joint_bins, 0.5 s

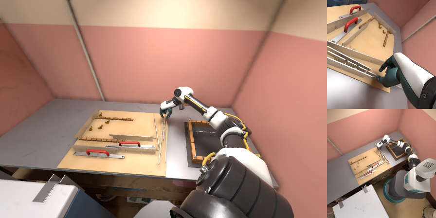R joints 12 63 87 89 -67 -43, 460 -497 81, 5 4 -100, 80 59 7, 4, tips 15 33 124, 16 61 126, 6 43 74, -10 40 66, -21 40 59. Torso joints 358. Base. Head -45 38. Camera 66 -68 630, 53 -56 -64, -71 -70 2

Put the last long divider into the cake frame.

127 126 126 126 129 127 12 128 128 128 128 128 128 128 128 128 128 128 128 128 128 128 128 128 128 128 128 128
